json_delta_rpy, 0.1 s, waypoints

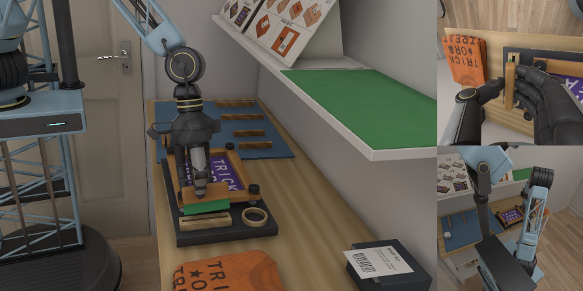R 604 460 131, 30 3 -95, -95 13 -29, 15, tips 0 -20 175, 30 17 178, 0 18 178, -30 18 178. Base. Camera 1330 225 621, -83 32 -45, 34 94 4

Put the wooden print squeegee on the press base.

{"arm": {"position": {"x": -1.9, "y": 0.7, "z": -10.0}, "rotation": {"roll": 0.2, "pitch": -0.4, "yaw": -0.2}, "grip": 0.00, "thumb": {"thumb_x": 0.0, "thumb_y": 14.8, "thumb_z": -5.6}, "index": {"index_x": 0.0, "index_y": -9.7, "index_z": -3.7}, "middle": {"middle_x": 0.0, "middle_y": -9.0, "middle_z": -4.0}, "ring": {"ring_x": 0.0, "ring_y": -8.7, "ring_z": -2.9}}}
